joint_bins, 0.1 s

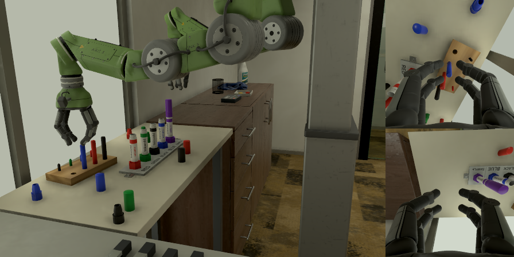R joints 26 -21 85 51 114 155 -2, 442 -371 205, 0 0 -100, 0 100 0, 35, tips 18 -26 147, 18 26 146, -18 26 146, -18 -26 146. L joints -7 0 63 39 45 -127 -113, 553 139 119, 0 0 -100, 97 26 0, 23, tips 19 20 147, 18 -20 147, -18 -19 147, -18 20 146. Torso joints 791. Base. Camera -81 947 398, 32 -91 -25, -94 -33 -2

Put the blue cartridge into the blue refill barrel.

128 128 128 128 128 128 128 72 128 128 128 128 128 128 128 128 128 128 128 128 128 129 125 128 126 132 126 47 128 128 128 128 128 128 128 128 128 128 128 128 128 128 128 128
